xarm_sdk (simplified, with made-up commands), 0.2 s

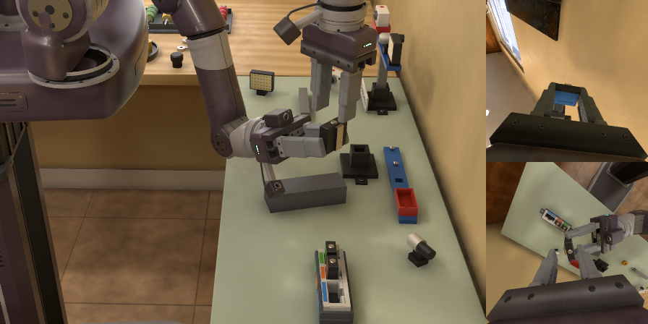R 433 -262 306, -1 0 -100, -63 77 0, 39. L 432 -247 240, 61 -71 35, 76 65 0, 43. Base. Camera 252 -1147 772, 5 85 -53, 100 -6 -1
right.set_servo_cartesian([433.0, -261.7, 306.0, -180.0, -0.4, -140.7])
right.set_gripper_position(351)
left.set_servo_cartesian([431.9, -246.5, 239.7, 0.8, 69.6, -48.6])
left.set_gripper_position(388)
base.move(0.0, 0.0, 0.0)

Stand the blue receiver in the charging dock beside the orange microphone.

right.set_servo_cartesian([433.4, -260.1, 302.2, -180.2, -0.6, -140.5])
left.set_servo_cartesian([431.8, -246.4, 240.0, 0.9, 69.6, -48.5])
left.set_gripper_position(299)
base.move(0.1, 0.0, 0.0)
